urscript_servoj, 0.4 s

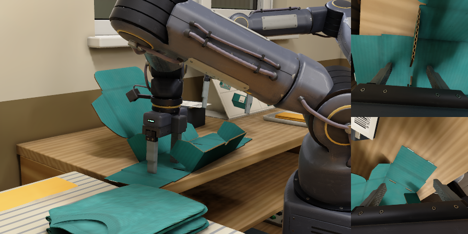R joints 44 50 74 100 -55 77 97, 459 -170 96, -1 23 -97, -80 -59 -13, 110. L joints 30 52 58 108 -71 70 63, 448 141 15, 5 0 -100, 3 -100 0, 80. Torso joints 441. Base. Camera -134 952 326, 55 -81 -20, -83 -56 1
servoj([0.7697, 0.8649, 1.2923, 1.7431, -0.9669, 1.3371, 1.6964]) # right
rq_move(0) # right
servoj([0.5234, 0.9156, 1.0069, 1.8796, -1.2359, 1.2156, 1.1063]) # left
rq_move(70) # left
set_torso([0.441])
set_base([0.000, 0.000, 0.0000])

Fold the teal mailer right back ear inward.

servoj([0.6297, 0.9494, 1.1517, 1.5126, -0.8814, 1.2823, 2.1696]) # right
servoj([0.5204, 0.9321, 0.9876, 1.8883, -1.2570, 1.2001, 1.1215]) # left
rq_move(69) # left
set_base([0.000, 0.000, -0.0001])
